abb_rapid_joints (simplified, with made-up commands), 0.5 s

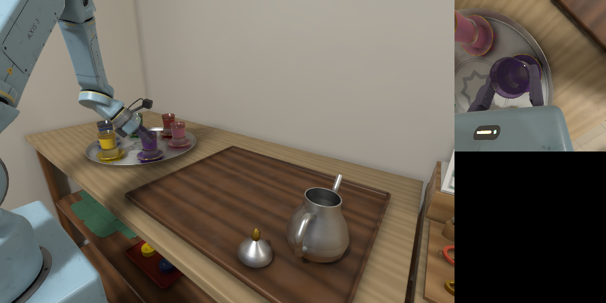R joints -28 38 18 118 -95 60 -53, 494 229 81, 53 -37 -76, -57 -82 0, 54. Torso joints 485. Base. Camera 104 -438 346, 70 60 -39, 65 -76 0
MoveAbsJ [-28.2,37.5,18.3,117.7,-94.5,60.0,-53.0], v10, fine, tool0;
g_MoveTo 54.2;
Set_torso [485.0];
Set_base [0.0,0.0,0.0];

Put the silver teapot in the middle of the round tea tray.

MoveAbsJ [-28.2,37.6,18.3,117.7,-94.6,60.0,-52.8], v10, fine, tool0;
g_MoveTo 68.4;
Set_base [0.1,-0.1,0.0];
